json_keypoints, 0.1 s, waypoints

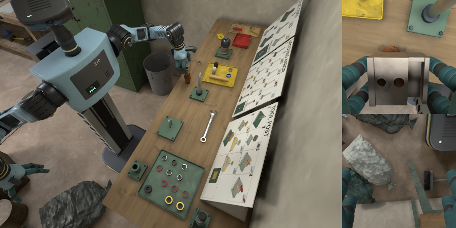R 123 -480 1018, 0 0 -100, 0 100 0, 112, tips 19 -66 131, 19 66 131, -19 66 131, -19 -66 131. L 345 397 1006, 18 6 -98, 26 -97 -1, 59, tips 19 38 131, 19 -38 131, -19 -38 131, -19 38 131. Base. Camera 762 -308 1741, -35 44 -83, 85 52 -9
{"right": {"points": [123.2, -479.8, 1137.9, 123.0, -545.8, 1018.0, 123.0, -414.1, 1017.9], "thumb": [18.6, -66.0, 131.1], "index": [18.6, 65.9, 131.1], "middle": [-18.6, 65.9, 131.1], "ring": [-18.6, -65.9, 131.1]}, "left": {"points": [323.2, 389.1, 1123.6, 355.6, 358.5, 1005.3, 334.9, 435.1, 1006.5], "thumb": [18.5, 37.6, 130.6], "index": [18.6, -37.9, 130.9], "middle": [-18.6, -38.0, 130.9], "ring": [-18.6, 37.6, 131.0]}, "base": [0.0, 0.0, 0.000]}

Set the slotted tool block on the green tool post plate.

{"right": {"points": [122.2, -480.4, 1137.9, 122.1, -546.1, 1017.8, 122.1, -414.4, 1017.9], "thumb": [18.6, -65.8, 131.2], "index": [18.6, 65.7, 131.2], "middle": [-18.6, 65.7, 131.2], "ring": [-18.6, -65.7, 131.2]}, "left": {"points": [348.2, 329.0, 1125.9, 379.5, 304.4, 1008.2, 363.5, 366.6, 1008.5], "thumb": [18.6, 15.0, 126.1], "index": [18.6, -0.4, 119.9], "middle": [-18.6, -1.4, 120.4], "ring": [-18.6, 0.0, 119.5]}, "base": [0.1, 0.1, 0.000]}
